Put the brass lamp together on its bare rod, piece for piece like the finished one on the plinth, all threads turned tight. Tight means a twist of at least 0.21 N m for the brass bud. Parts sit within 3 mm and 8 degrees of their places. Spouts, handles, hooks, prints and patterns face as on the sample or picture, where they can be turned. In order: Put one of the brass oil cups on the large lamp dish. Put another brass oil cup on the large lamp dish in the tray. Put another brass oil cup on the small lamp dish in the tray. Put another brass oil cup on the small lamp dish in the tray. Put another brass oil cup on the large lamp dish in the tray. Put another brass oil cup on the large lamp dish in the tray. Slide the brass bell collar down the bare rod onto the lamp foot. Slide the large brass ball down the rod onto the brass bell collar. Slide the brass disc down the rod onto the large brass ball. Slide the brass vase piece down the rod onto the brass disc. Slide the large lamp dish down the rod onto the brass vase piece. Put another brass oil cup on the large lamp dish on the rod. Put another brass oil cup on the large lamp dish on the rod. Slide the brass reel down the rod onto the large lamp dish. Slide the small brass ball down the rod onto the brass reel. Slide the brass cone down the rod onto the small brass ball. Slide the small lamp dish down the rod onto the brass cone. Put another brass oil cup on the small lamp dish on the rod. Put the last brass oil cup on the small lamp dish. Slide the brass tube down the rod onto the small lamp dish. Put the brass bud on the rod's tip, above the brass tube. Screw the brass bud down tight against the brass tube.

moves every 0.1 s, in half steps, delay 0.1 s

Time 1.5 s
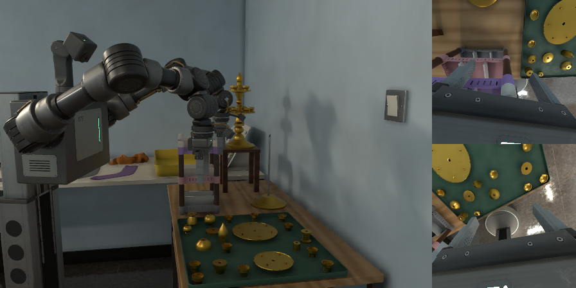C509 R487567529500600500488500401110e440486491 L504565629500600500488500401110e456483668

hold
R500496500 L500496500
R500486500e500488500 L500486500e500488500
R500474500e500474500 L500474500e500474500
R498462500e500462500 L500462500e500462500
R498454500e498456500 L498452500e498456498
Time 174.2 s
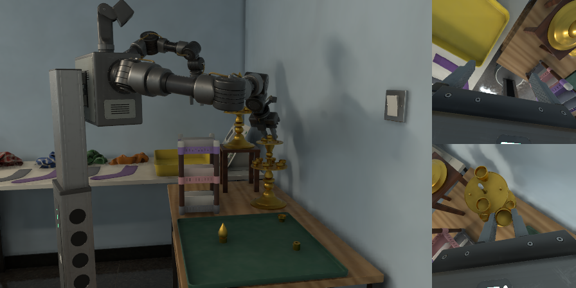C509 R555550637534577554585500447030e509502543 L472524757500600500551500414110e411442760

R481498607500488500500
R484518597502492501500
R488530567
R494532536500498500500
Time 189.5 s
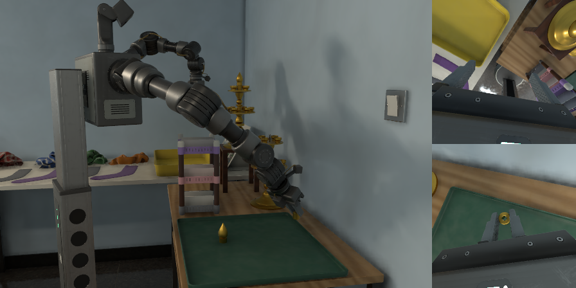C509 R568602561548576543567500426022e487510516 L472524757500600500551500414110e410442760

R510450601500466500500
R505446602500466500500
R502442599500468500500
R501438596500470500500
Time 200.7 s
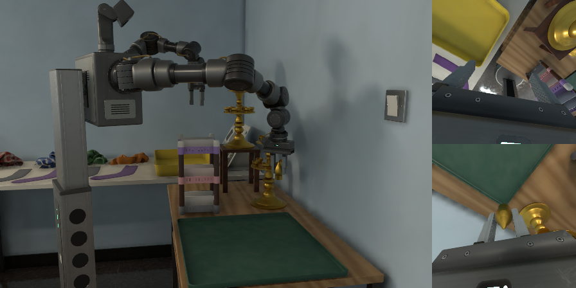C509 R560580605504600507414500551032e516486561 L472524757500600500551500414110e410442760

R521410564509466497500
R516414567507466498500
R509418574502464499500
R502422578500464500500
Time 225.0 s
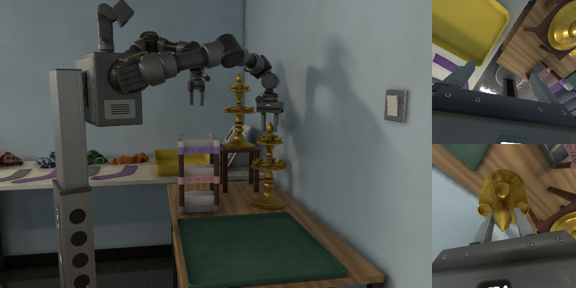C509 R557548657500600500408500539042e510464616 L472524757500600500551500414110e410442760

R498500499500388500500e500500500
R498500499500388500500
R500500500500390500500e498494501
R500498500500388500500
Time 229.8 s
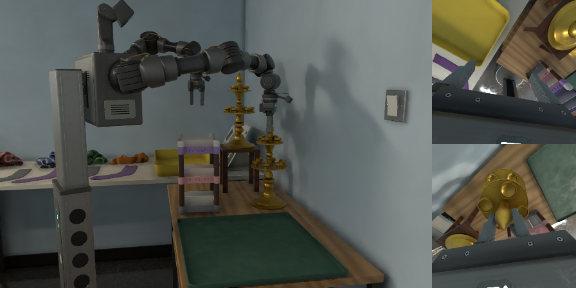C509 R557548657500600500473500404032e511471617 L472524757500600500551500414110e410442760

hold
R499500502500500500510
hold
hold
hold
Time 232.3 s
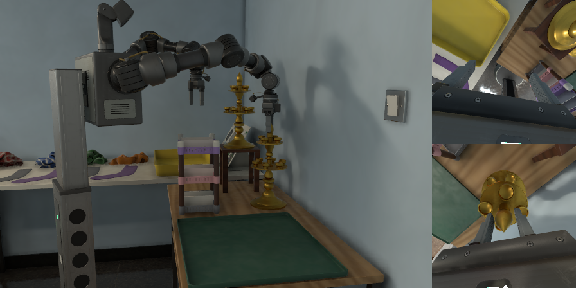C509 R557548657500600500523500597042e510464616 L472524757500600500551500414110e411442760

R500500500500402500500e501502498
R500500500500438500500
R500500500500478500500
hold
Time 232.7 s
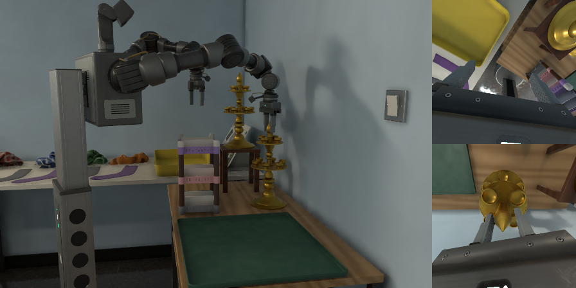C509 R557548657500600500459500591042e510465617 L472524757500600500551500414110e411442760

R498500499500500500460
R498500499500500500460
R500498500500500500460
R500498500500500500463
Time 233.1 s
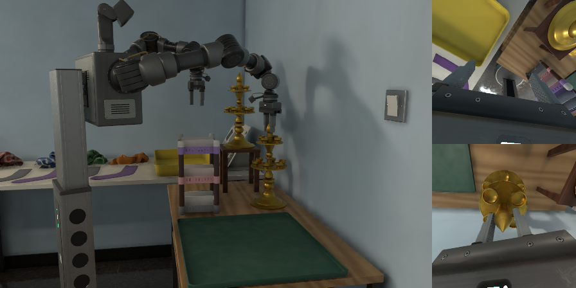C509 R557548656500600500459500591032e510464616 L472524757500600500551500414110e411442760

hold
hold
R499498504501506498500
R499498504501542498500
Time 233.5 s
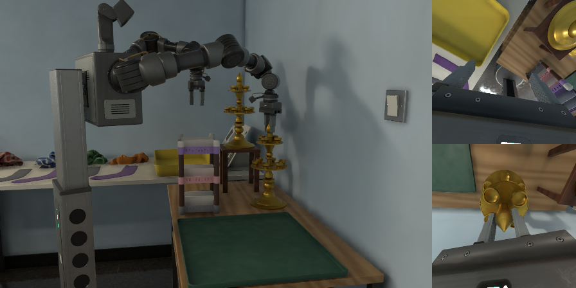C509 R557548656500600500459500591032e510464616 L472524757500600500551500414110e411442760

R499498504500582500500
R499498504500600500500
R499498504500604500500e502514501
R499498502500606500500e501504498
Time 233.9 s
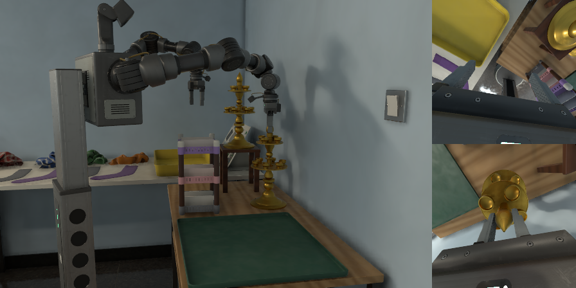C509 R557548656500600500515500599032e510467617 L472524757500600500551500414110e411442760

R499498502500604500500
R499498502500604500500e501504498
R498498501500606500500e499494496
R498498501500606500500e499492496
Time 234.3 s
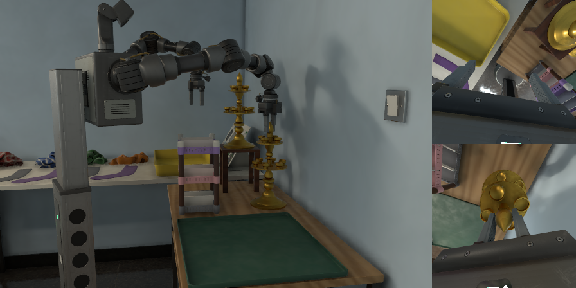C509 R557548657500600500585500552032e511468617 L472524757500600500551500414110e410442760

R498498501500604500500e500500500
R498498501500604500500e501502498
R498498501500606500500e500502500
R498498501500604500500e501502498
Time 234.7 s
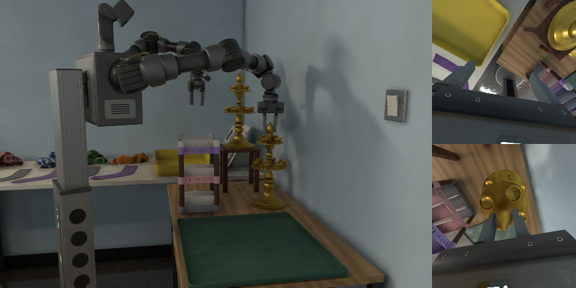C509 R557548657500600500598500480032e511468617 L472524757500600500551500414110e411442760

R496498501500598500500e501500496
R496498501500564500500
R496498501500528500500
hold
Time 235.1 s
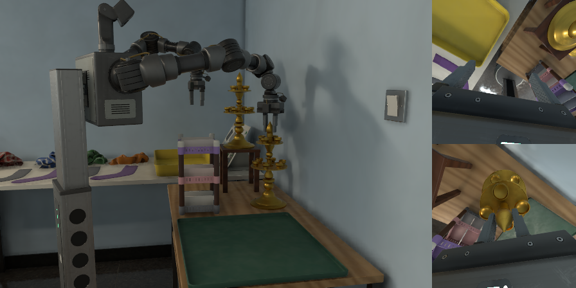C509 R557548657500600500579500439032e511468617 L472524757500600500551500414110e411442760

hold
R496498501500502500514
hold
hold
hold
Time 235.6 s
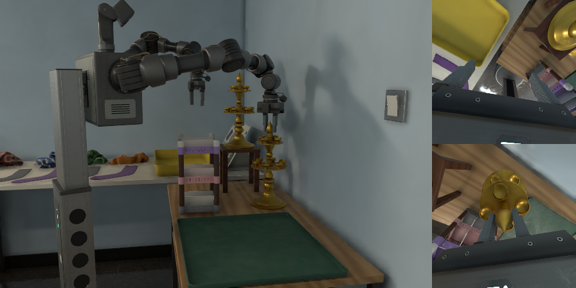C509 R557548657500600500579500438032e511468617 L472524757500600500551500414110e411442760

hold
hold
R502498499500500500540
R500480500500500500540
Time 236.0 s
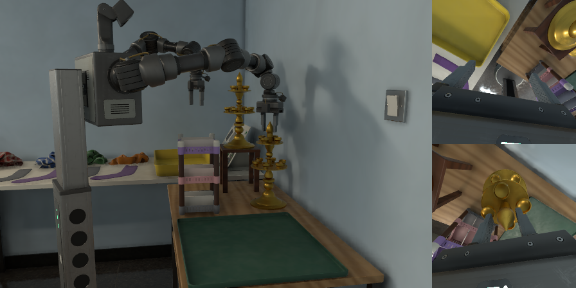C509 R557548657500600500578500438053e511468617 L472524757500600500551500414110e410442760

R498458499502500501530e493466496
R496438499503500497500e492448485
R494428498506500495500e491444472
R492428498511500491500
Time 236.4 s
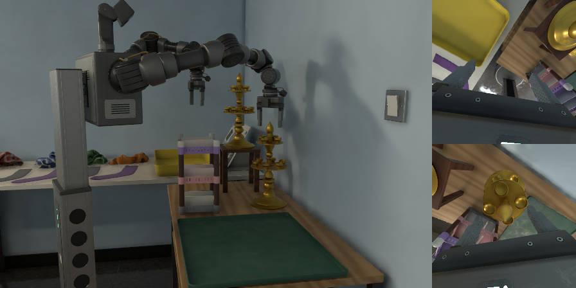C509 R557540657501600501578500437090e510462615 L472524758500600500551500414110e411442760

R489436495516500488500
R477450487519500485500
R464468479522500482500
R455478476524500482500
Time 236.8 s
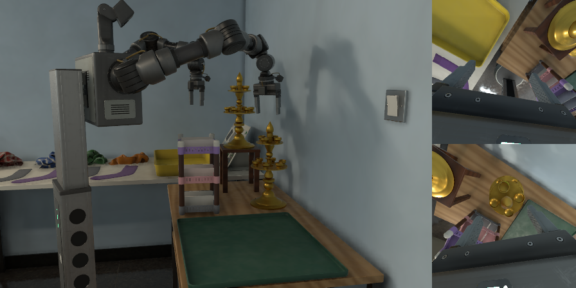C509 R553526655511598513578499437090e511452591 L472524758500600500551500414110e410442760

R454486478524500484500
R461494484519500487500
R472498490513500491500
R485500495
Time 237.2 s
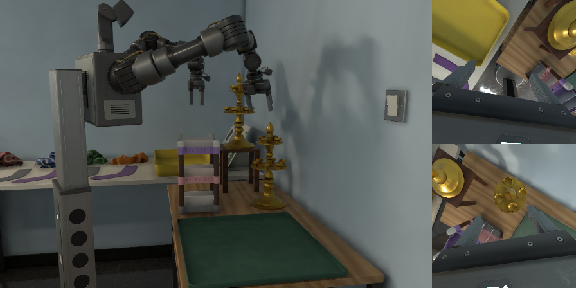C509 R544523651523593528578499437090e512454572 L472524757500600500551500414110e410442760

hold
hold
hold
hold
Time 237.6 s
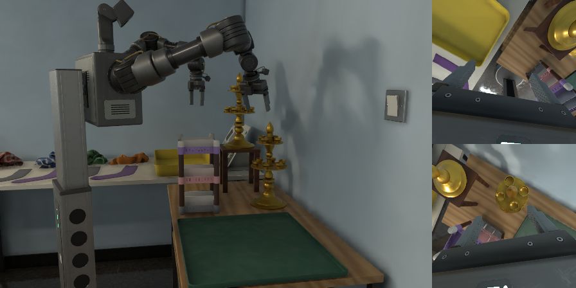C509 R543524651524593529578500437090e512454572 L472524758500600500551500414110e410442760

hold
hold
hold
hold
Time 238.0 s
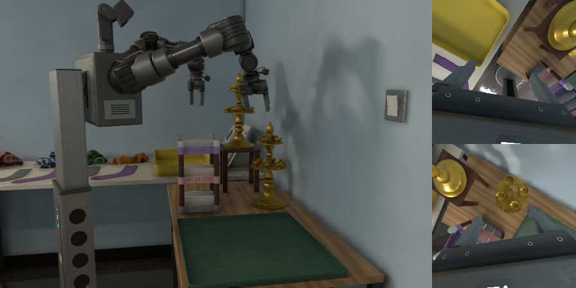C509 R543524650523593529578500437090e512454572 L472524757500600500551500414110e410442760

hold
hold
hold
hold
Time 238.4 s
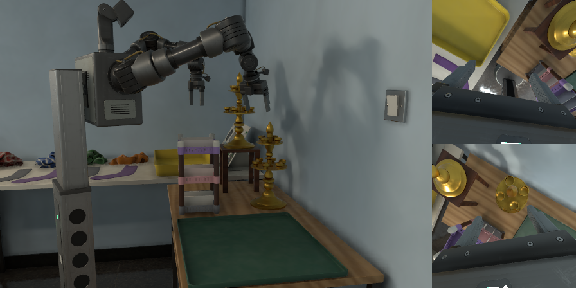C509 R543524650523593529578500437090e512454572 L472524757500600500551500414110e410442760

done
